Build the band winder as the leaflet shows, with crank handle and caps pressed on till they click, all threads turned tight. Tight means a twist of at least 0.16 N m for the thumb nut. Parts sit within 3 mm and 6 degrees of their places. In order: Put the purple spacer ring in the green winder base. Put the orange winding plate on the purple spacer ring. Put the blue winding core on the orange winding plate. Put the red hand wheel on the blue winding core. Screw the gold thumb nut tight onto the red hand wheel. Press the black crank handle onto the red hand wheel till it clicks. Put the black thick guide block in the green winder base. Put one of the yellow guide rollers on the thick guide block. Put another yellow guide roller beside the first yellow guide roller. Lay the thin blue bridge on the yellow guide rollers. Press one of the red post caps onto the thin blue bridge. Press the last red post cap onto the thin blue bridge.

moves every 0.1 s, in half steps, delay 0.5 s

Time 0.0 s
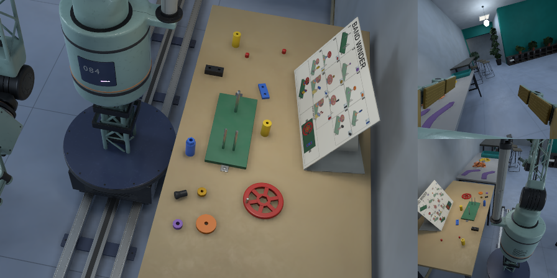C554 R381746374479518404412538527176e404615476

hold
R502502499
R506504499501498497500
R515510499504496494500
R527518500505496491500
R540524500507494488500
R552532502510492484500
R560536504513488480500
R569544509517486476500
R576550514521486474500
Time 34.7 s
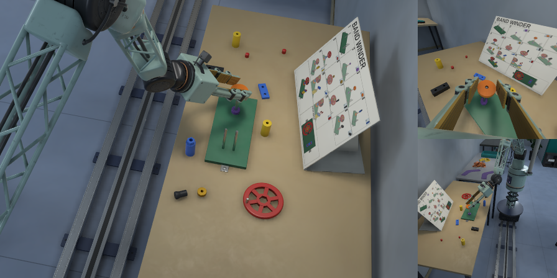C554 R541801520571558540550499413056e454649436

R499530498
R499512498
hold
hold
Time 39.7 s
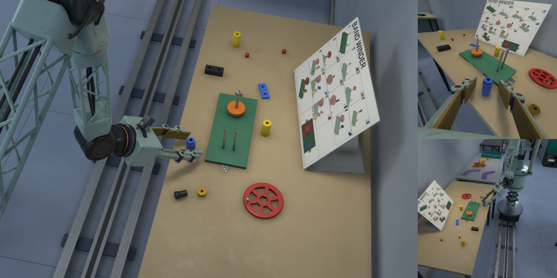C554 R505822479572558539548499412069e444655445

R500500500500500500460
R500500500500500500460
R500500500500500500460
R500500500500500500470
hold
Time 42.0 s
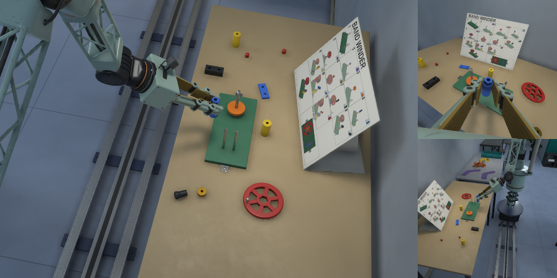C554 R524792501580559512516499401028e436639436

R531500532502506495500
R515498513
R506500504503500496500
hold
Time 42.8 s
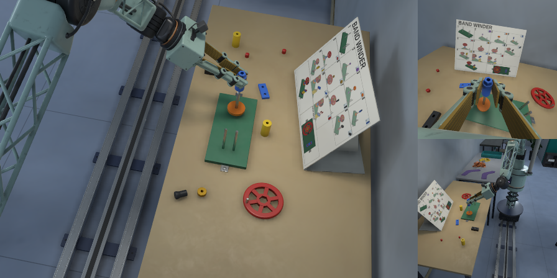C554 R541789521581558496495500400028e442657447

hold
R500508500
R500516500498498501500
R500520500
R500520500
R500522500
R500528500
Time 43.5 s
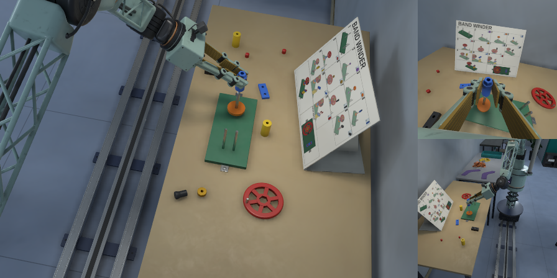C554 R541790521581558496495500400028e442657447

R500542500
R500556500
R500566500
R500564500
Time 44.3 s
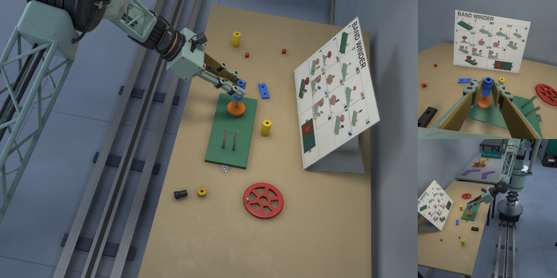C554 R541802521581558496495499400028e443665451

hold
hold
R500500500500500500514
hold
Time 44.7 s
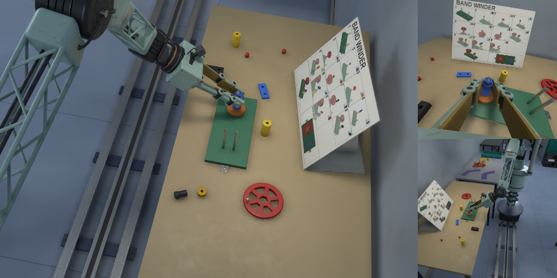C554 R541813521582558496496499400028e444672454

hold
hold
hold
hold
hold
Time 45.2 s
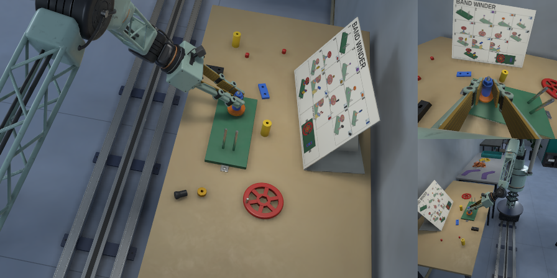C554 R541813521581558496496499400028e445672454

hold
R489492501500500500540
R479480502500500500540
R467468501500502500540
R463462498500504500540
R469450486500508500540
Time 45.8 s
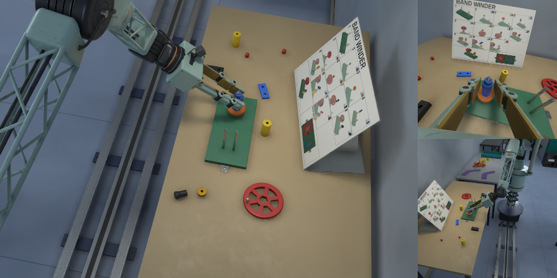C554 R541813521581558496496499400042e445672454

R480440468498512501540
R502446441498514501540
R519460415498518501535
R528478402500518500500
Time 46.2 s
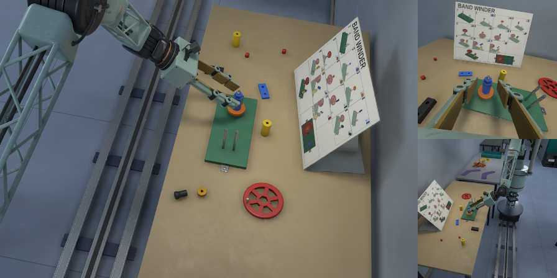C554 R535807521581558496495500400077e440667453

R529492399500518500500
R530502397497520499500
R532512396497520499500
R531520398497520499500
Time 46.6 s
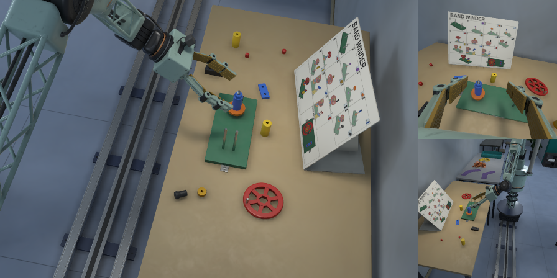C554 R534796509581558489486500401134e439656448

R529526399498520501500
R529536404498520501500
R527542405497518499500
R526548407497518499500
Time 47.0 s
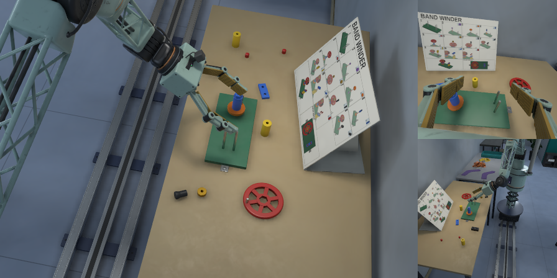C554 R540796488579558480475501403140e445651442

R525548410498518501500
R524548413498518501500
R522544418498516501500
R517532438498512501500
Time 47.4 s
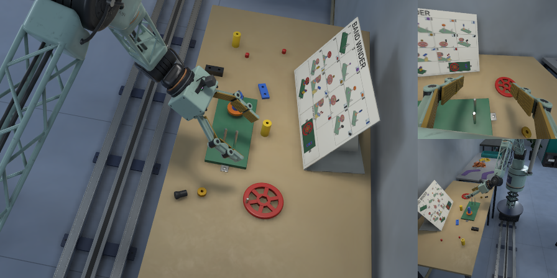C554 R546803467576558470463501407140e454653439

R509520460498508501500
R503510483
hold
R500500500500502500500
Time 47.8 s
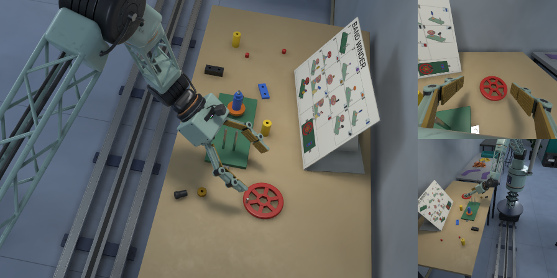C554 R552813449572557461453500412140e464658437

hold
hold
R507512497
R515528490
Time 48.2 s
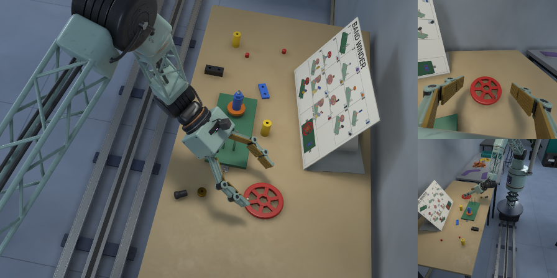C554 R553816443571557459450500414140e467660436

R526548485
R529556482500502500500
R525548483
R517528489
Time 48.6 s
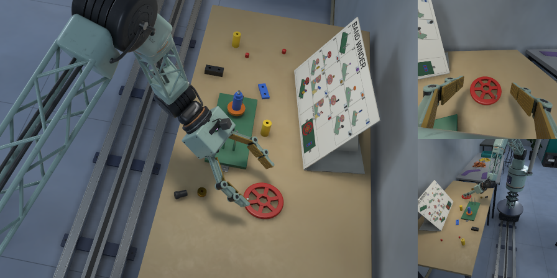C554 R554816443570557458449500414140e467661436

R507510497502498499500
hold
hold
hold
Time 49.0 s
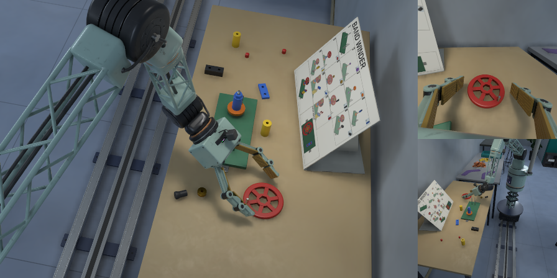C554 R559827439569557456447499415140e474670437

hold
R500500500500500500460
R500500500500500500460
R500500500500500500460
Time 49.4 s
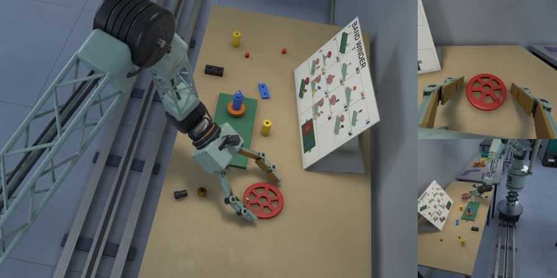C554 R560828439570557457448500415140e475671437

hold
R500500500500500500460
R500500500500500500460
R500500500500500500490
R500500500500500500490
R500500500500500500490
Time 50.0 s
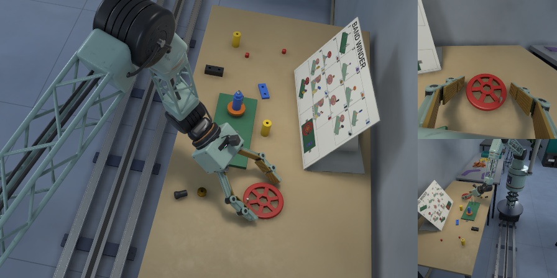C554 R560828439570557458448500415123e475671437

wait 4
R495488503
R488474508500498500500
R481458516500494500500
R478446524500488500500
R481434538500478500500
R485428552500470500500
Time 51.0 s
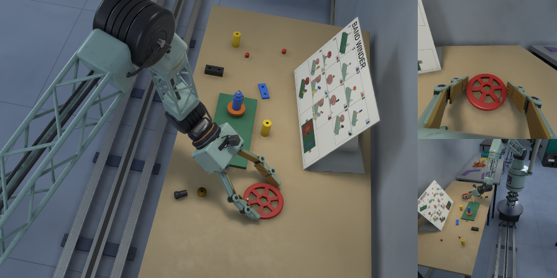C554 R560828439570557457448500415117e474670437

R488426562500466500500
R488426568500464500500
R488430572500464500500
R488438577500464500500
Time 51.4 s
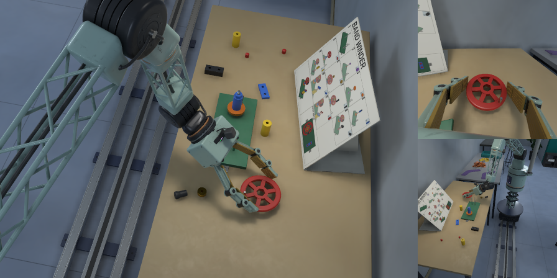C554 R557820442572557462453500412117e470663436

R487452584500464500500
R485462592502464499500
R485478598503462501500
R484490601503460501500
